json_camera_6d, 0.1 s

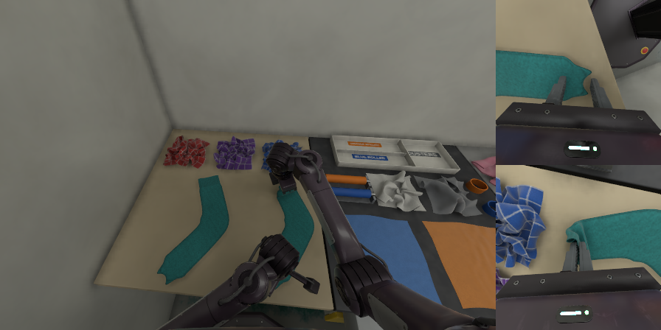R 140 78 753, 23 48 85, 24 81 -53, 3. L 69 320 588, 2 64 77, -60 63 -50, 42. Base. Head 0 49. Camera 1466, 0 -66 -75
{"right": {"position": [0.140, 0.078, 0.753], "rotation": [0.943, -0.325, -0.074, 0.239, 0.814, -0.529], "gripper": 0.003}, "left": {"position": [0.069, 0.320, 0.588], "rotation": [0.801, 0.449, -0.396, -0.598, 0.626, -0.501], "gripper": 0.042}, "base": [0.000, 0.000, 0.000], "head": [0.001, 0.849]}

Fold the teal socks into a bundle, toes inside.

{"right": {"position": [0.140, 0.078, 0.754], "rotation": [0.943, -0.325, -0.074, 0.239, 0.814, -0.529], "gripper": 0.005}, "left": {"position": [0.069, 0.321, 0.588], "rotation": [0.801, 0.448, -0.396, -0.598, 0.625, -0.503], "gripper": 0.039}, "base": [0.000, 0.000, 0.000], "head": [0.001, 0.849]}
